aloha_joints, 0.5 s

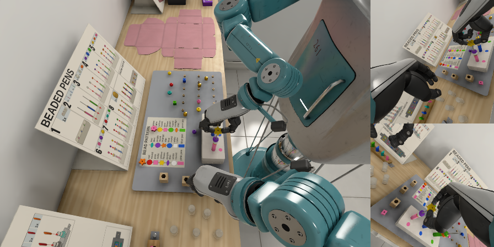R joints 70 -4 -91 106 29 -108 101, 363 96 160, 0 0 -100, 100 -2 0, 6, tips 17 31 107, 18 61 109, 6 43 70. L joints 95 84 -102 133 66 -47 27, 392 280 212, 0 0 -100, -86 50 0, 20, tips 15 -29 125, 24 -64 125, 7 -65 126. Torso joints 359. Base. Camera 438 398 660, 2 -55 -84, -100 -3 -1
[1.652, 1.469, -1.774, 2.327, 1.144, -0.817, 0.471, 0.21, 0.015, -0.029, 0.125, 0.024, -0.064, 0.125, 0.007, -0.065, 0.126, 1.214, -0.078, -1.588, 1.842, 0.505, -1.884, 1.767, 0.07, 0.017, 0.031, 0.107, 0.018, 0.061, 0.109, 0.006, 0.043, 0.070, 0.359, 0.000, 0.000, 0.000]

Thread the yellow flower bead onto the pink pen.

[1.651, 1.469, -1.774, 2.327, 1.144, -0.816, 0.471, 0.21, 0.015, -0.029, 0.125, 0.024, -0.065, 0.125, 0.007, -0.065, 0.126, 1.154, -0.069, -1.653, 1.785, 0.435, -1.808, 1.778, 0.05, 0.017, 0.031, 0.106, 0.018, 0.058, 0.108, 0.006, 0.043, 0.071, 0.359, 0.000, 0.000, 0.000]
